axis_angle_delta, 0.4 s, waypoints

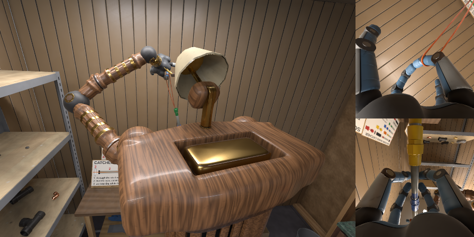R 598 -153 466, 27 94 -22, -67 35 65, 29, tips 0 -24 178, 25 0 178, 0 24 178, -24 -1 178. L 640 -32 983, 72 -59 -37, -43 4 -90, 0, tips 0 7 163, 115 0 177, 0 -8 163, -116 0 177. Base. Camera -453 298 1127, 86 -33 -39, -33 -94 5

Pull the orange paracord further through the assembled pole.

right position: -0.1 -1.3 0.2; rotation: 1.00 0.06 -0.08 1.3; gripper: 1.4; thumb: 0.2 0.8 -0.4; index: -1.1 -0.5 -0.6; middle: -0.7 -1.2 -0.7; ring: 1.1 0.6 -0.5
left position: -0.3 -2.7 0.5; rotation: 0.64 -0.52 -0.56 3.3; thumb: 0.0 -0.5 -0.3; index: 0.0 0.0 0.0; middle: 0.0 0.7 -0.5; ring: 0.0 0.0 0.0
base: 0.0 0.0 0.0
